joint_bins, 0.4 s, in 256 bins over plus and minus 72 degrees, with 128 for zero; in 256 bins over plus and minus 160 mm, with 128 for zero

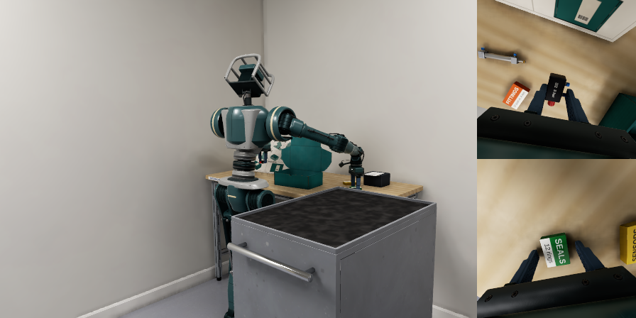R joints 62 38 -73 53 74 -76 -124, 563 -358 19, -1 0 -100, 67 74 0, 71. L joints 79 48 -89 71 -95 81 -152, 545 347 115, 0 0 -100, 9 -100 0, 36. Torso joints 494. Base. Camera -1516 -1424 533, 71 69 -14, 70 -72 -3

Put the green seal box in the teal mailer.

127 128 128 128 128 130 128 165 128 128 128 128 128 128 128 61 128 128 128 128
